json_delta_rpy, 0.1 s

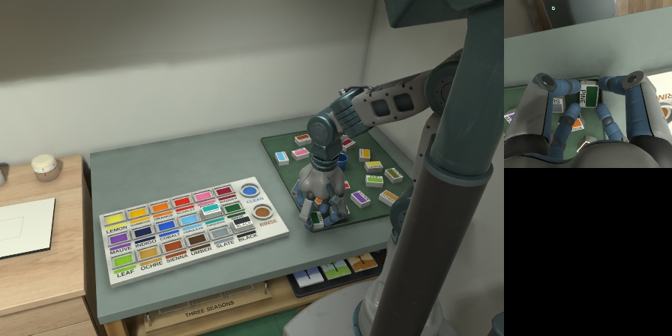R 388 -22 29, 0 0 -100, 86 50 0, 41, tips 0 -28 157, 35 0 157, 0 31 157, -30 0 157. Base. Camera -250 427 774, 72 -31 -62, -39 -92 0

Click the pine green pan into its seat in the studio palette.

{"arm": {"position": {"x": 0.3, "y": 0.4, "z": 9.9}, "rotation": {"roll": 0.0, "pitch": 0.1, "yaw": -0.3}, "grip": 0.15}}
